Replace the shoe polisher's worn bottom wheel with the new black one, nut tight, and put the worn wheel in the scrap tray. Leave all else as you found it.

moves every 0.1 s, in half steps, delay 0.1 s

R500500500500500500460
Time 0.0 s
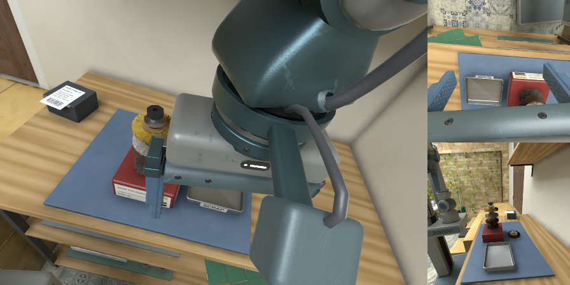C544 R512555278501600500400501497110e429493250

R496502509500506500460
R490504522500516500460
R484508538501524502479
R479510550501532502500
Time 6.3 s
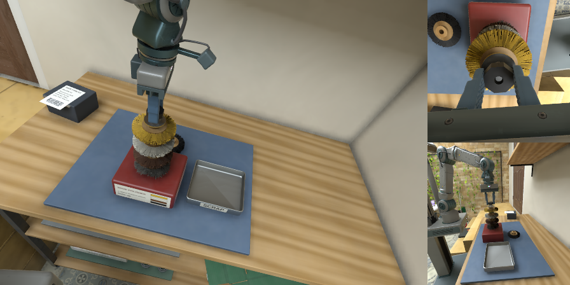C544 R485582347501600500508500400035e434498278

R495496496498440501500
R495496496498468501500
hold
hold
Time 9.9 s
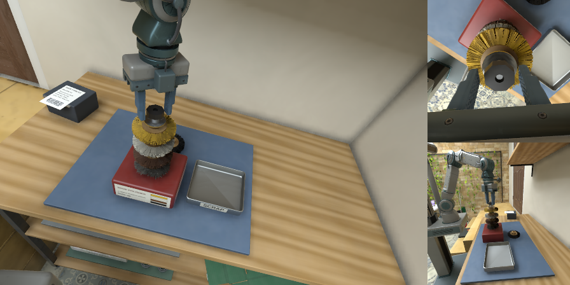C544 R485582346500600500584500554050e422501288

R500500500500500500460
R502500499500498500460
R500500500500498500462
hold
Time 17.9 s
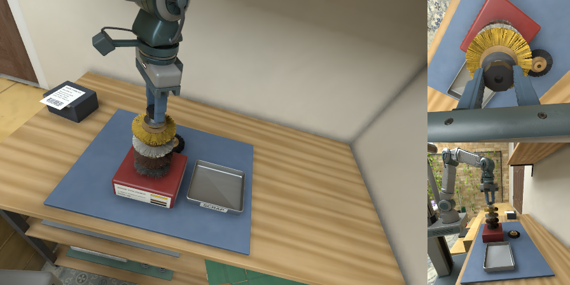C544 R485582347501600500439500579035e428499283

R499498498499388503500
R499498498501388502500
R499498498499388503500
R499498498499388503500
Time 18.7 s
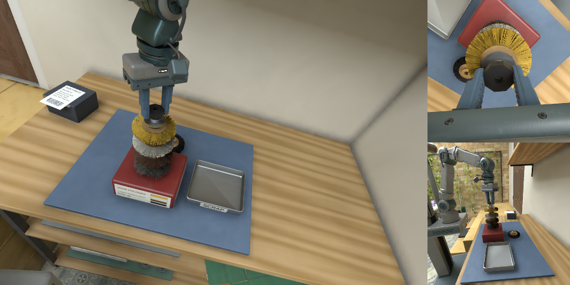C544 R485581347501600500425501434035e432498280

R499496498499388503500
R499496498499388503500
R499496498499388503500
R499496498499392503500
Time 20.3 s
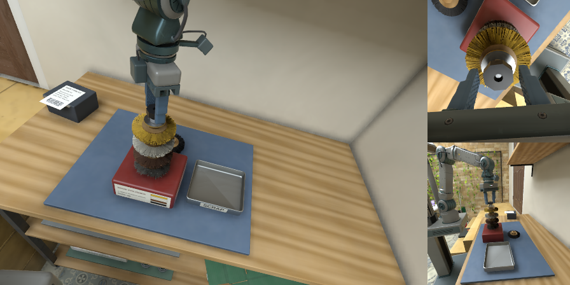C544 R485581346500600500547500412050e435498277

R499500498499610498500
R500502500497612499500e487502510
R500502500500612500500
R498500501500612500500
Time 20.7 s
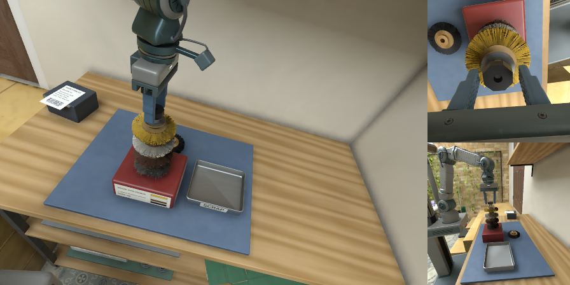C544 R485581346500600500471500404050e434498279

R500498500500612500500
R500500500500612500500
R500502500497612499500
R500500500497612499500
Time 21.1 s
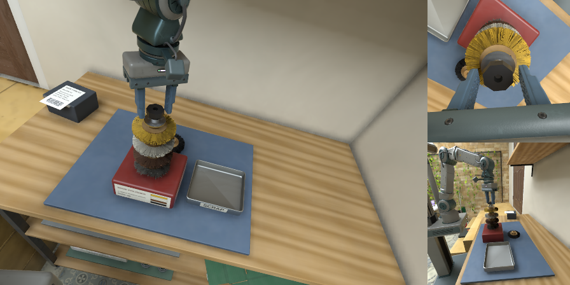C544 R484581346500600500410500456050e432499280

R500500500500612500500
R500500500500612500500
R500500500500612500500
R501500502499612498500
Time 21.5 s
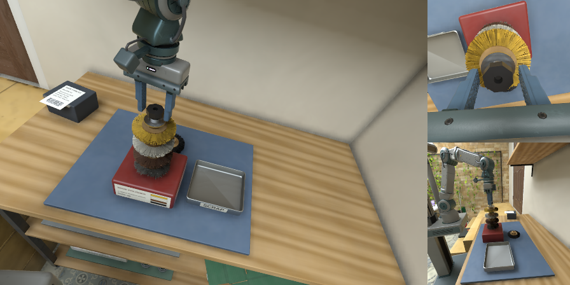C544 R484581346499600500407499536050e431499281

R500500500499612498500
R499500498500612500500e484502512
R500502500500612500500
R500502500500612500500
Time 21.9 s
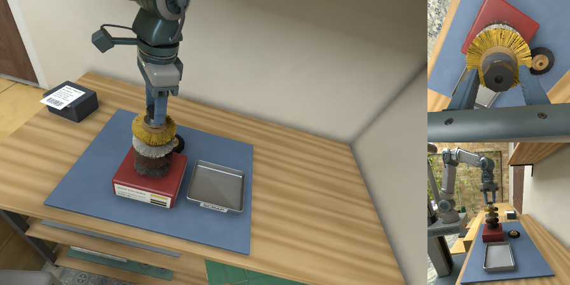C544 R484581346500600500472500596050e427499284

R502500499500612500500
R502498499499612498500
R500500500499612498500
R498500501500606500500
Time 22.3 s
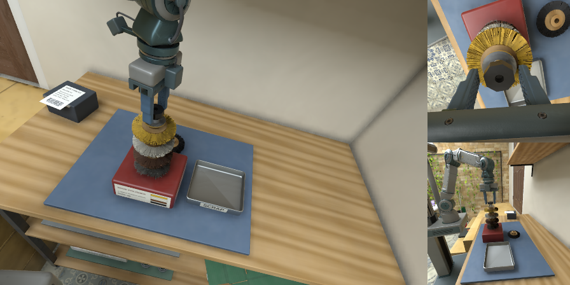C544 R485581346500600500542500591050e425500285

R500500500500586500500
R500500500500560500500
R500500500500532500500
R500500500
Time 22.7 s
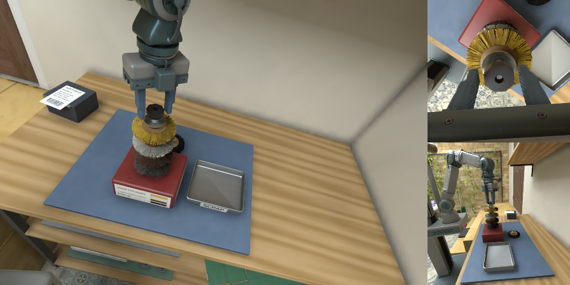C544 R484581346500600500584500554050e423501287

hold
R500500500500500500460
R500500500500500500460
R500500500500500500460
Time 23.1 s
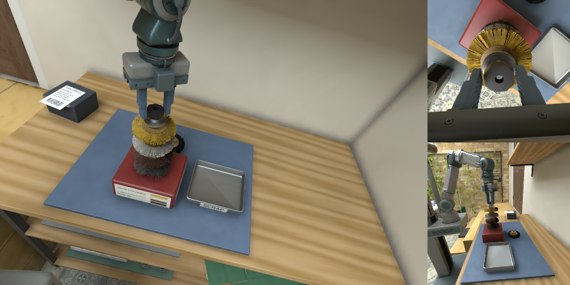C544 R485581347500600500585500552035e423501288

R499500498500498500490
R500500500500488500490
R500500500500450500490
R500500500500410500500
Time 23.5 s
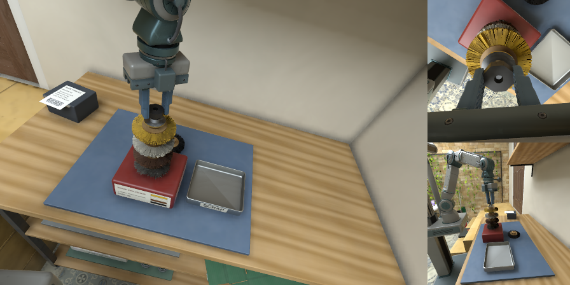C544 R485581347500600500581500559035e423501287

R500500500500392500500
R499500498500388500500
R499500498501388502500
R499498498501388502500
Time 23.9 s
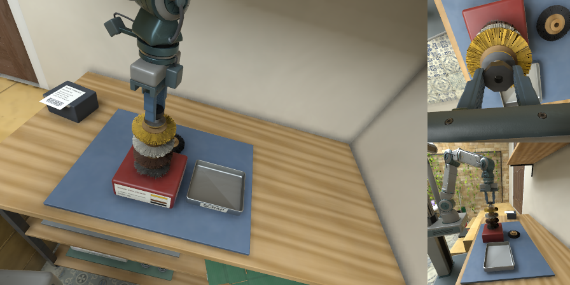C544 R485581347500600500516500599035e426500285

R499498498501388502500
R499498498501388502500
R497498499501388502500
R497498499501388502500
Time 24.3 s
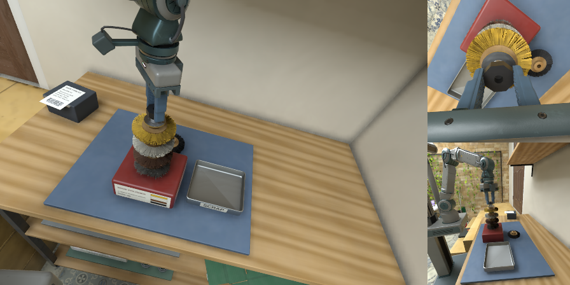C544 R485581347500600500439500579035e429499282

R497498499499388503500
R499498498499388503500
R499498498499388503500
R499498498499388503500
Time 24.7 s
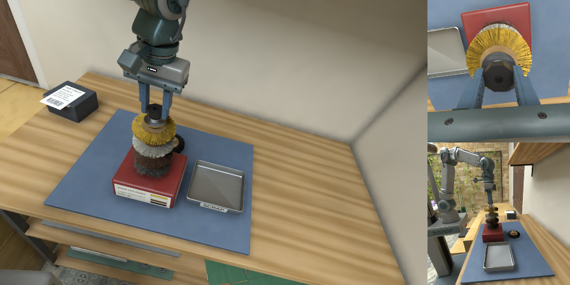C544 R485581347500600500400500510035e431499281

R499498498499388503500
R499498498499388503500
R499496498499388503500
R499496498499388503500
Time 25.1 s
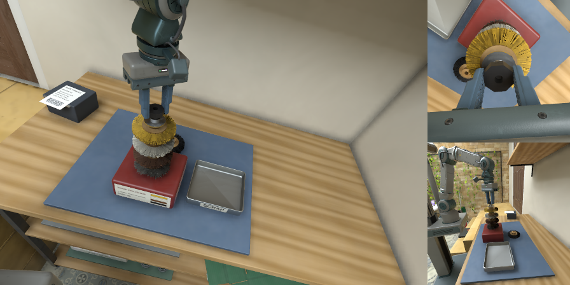C544 R485581346501600500432501426035e433498279

R499496498499388503500
R499496498499388503500
R499496498499388503500
R499496498498392501500
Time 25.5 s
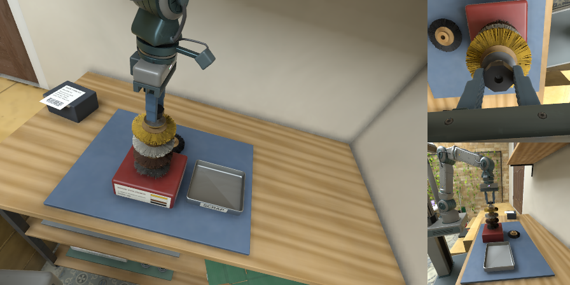C544 R485581346501600500497500400035e434498278

R499496498498412501500
R499496498498438501500
R499496498498468501500
hold
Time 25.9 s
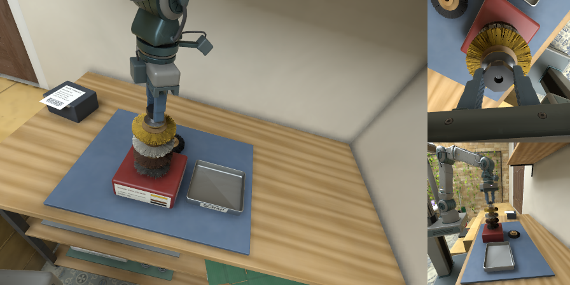C544 R485581346501600501551500414035e435498277

hold
R499496498498500501515
hold
hold
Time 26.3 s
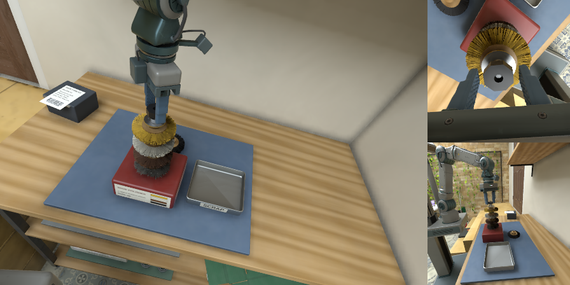C544 R485581346500600501553500415050e435498277

R500502500498530501500
R500502500498574501500
R498500501497602499500e487502510
R500500500499610498500
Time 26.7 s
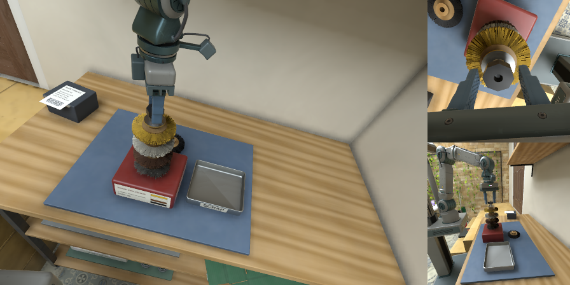C544 R485581346500600500521500402050e435498278

R498502501499612498500
R500502500500612500500
R502500499500612500500
R500500500500612500500
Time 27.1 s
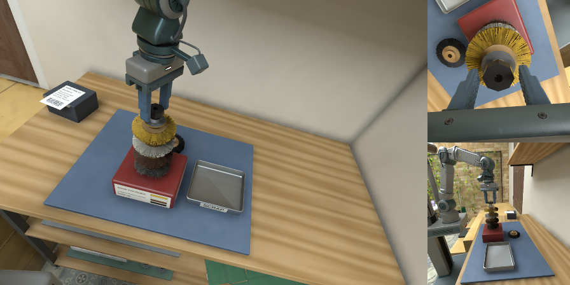C544 R484581347500600500443500418050e433498279

R499500498500612500500
R500500500500612500500
R500500500497612499500
R500500500497612499500
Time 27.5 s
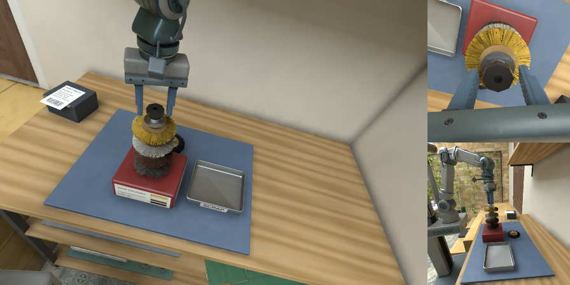C544 R484581346500600500401500485050e432498280

R500500500500612500500
R500500500500612500500
R500500500500612500500
R501502502499612498500
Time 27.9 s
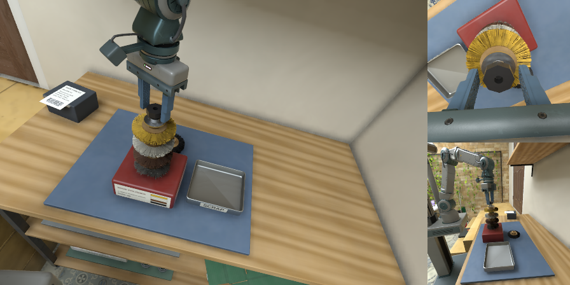C544 R484581346499600500422499562050e430499281

R500500500499612498500e484502512
R500500500500612500500
R500500500500612500500
R502500499500612500500
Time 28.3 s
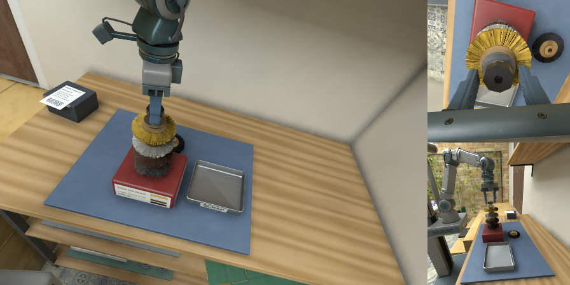C544 R484581347500600500492500600050e427499284

R500500500499612498500
R498500501499612498500
R500500500500596500500
R502500499500574500500
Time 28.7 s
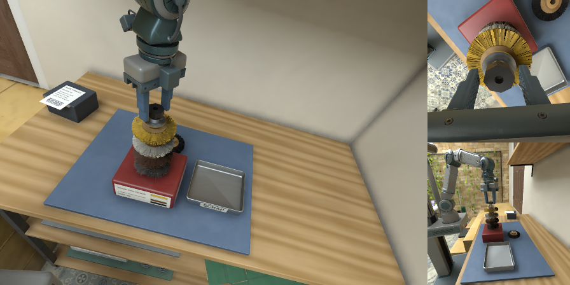C544 R484581347500600500567500574050e424500286

R500500500500546500500
R498500501
R500500500500504500500
R502500499500500500460
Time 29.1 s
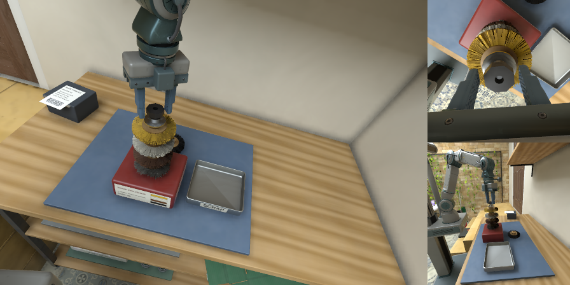C544 R484581347500600500585500553050e423500287

R500500500500500500460
R500500500500500500460
R500500500500500500490
R500500500500498500490
R500500500500470500490
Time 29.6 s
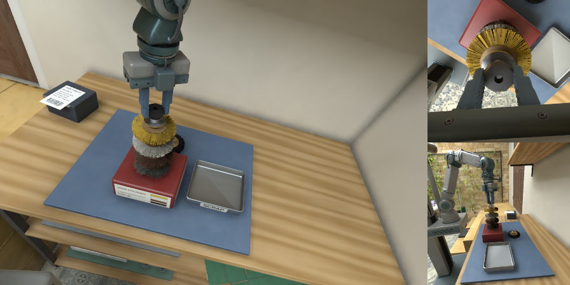C544 R485581347500600500585500552035e423500287

R500500500500428500500
R500500500500398500500
R500500500501390502500
R499500498501388502500
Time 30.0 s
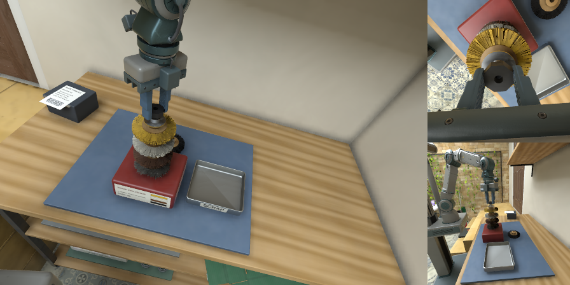C544 R485581347500600500554500584035e425500286

R499500498501388502500
R499500498501388502500
R499498498501388502500
R497498499501388502500
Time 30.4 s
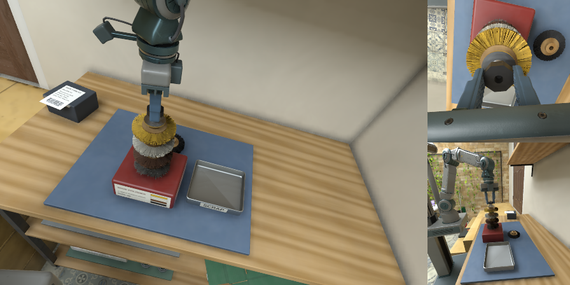C544 R485581346501600500476500597035e428499283

R497498499501388502500
R497498499499388503500
R499498498499388503500
R499498498499388503500
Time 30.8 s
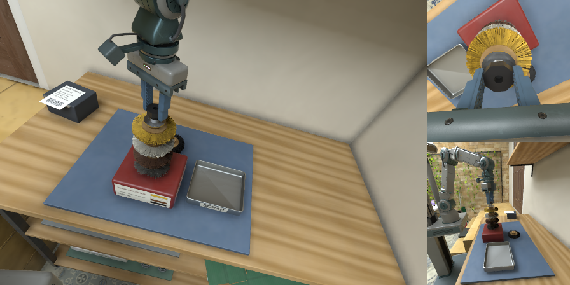C544 R485581347501600500413500548035e430499281

R499498498499388503500
R499498498499388503500
R499498498499388503500
R499498498499388503500
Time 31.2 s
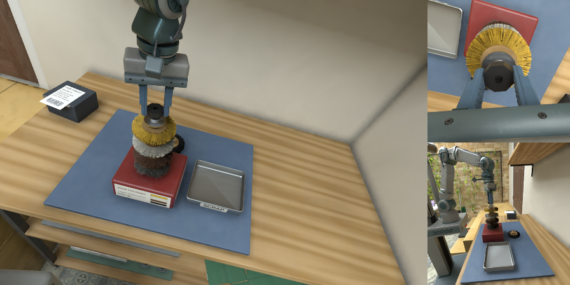C544 R485581346501600500405501469035e432498280

R499498498499388503500
R499496498499388503500
R499496498499386503500
R499496498499386503500
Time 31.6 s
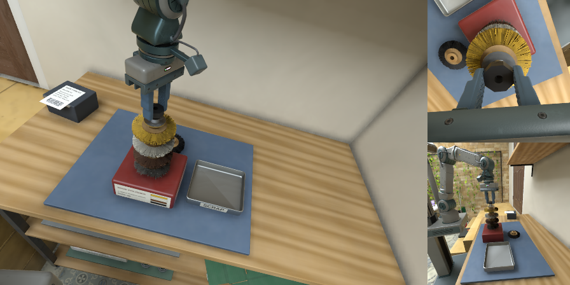C544 R485581346501600500458501409035e434498278

R499496498498388501500
R499496498498404501500
R499496498498426501500e500502504
R499496498498454501500
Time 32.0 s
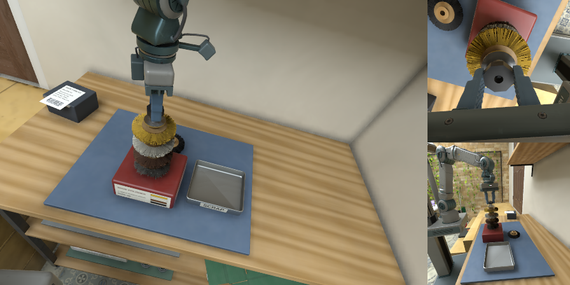C544 R485581346501600501534500406035e435498277

R499496498498480501500
hold
hold
R499496498498500501515
